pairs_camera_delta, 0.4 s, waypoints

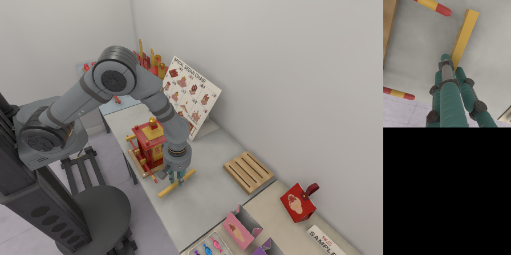R -60 217 799, -5 71 70, 98 -10 18, 23. Base. Camera 1505, 5 -72 -70

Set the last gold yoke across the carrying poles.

position x=-17 y=-49 z=-6 rotation rx=-0.6 ry=+2.6 rz=+2.6 grip=-5
